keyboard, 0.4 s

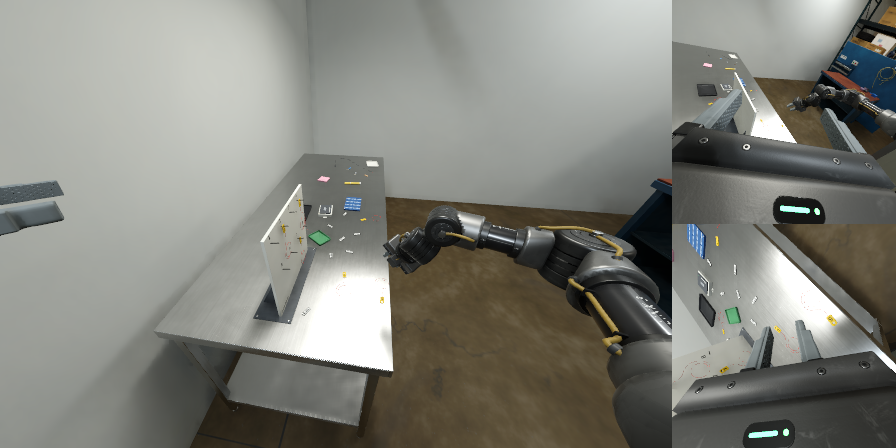R 187 539 552, -13 80 59, 60 53 -60, 32. L -340 128 230, 67 12 73, 74 -11 -67, 110. Base. Camera 735, 0 58 82, 100 0 0

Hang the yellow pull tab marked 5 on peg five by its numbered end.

R> a3 f25 s6 q8 l14
